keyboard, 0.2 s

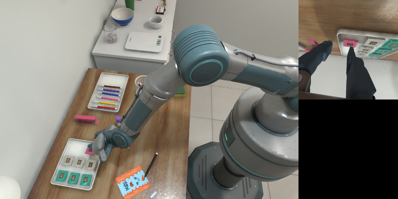R -245 820 354, -66 74 14, -32 -11 -94, 44. Camera 867, 0 81 59, 100 0 0

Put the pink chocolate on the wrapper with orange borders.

> a5 r5 k12 e8 l3 z4
